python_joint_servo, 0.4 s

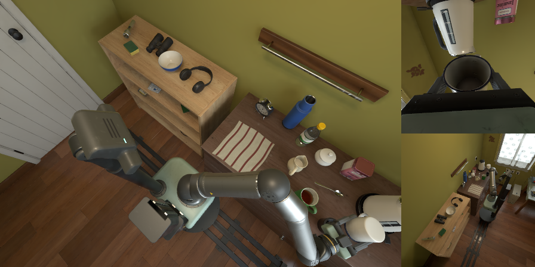R joints 51 41 -37 105 136 85 46, 337 -601 1033, 88 -46 9, 46 89 4, 80. Torso joints 428. Base. Camera -5 -124 1844, 29 27 -92, 65 -76 -2
arm.servo_j([0.891, 0.714, -0.640, 1.837, 2.367, 1.486, 0.808])
arm.gripper.move(0.080)
torso.move(0.428)
base.move(0.000, 0.000, 0.000)

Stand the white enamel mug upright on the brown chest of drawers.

arm.servo_j([0.748, 0.608, -0.820, 1.920, 2.187, 1.571, 0.355])
arm.gripper.move(0.070)
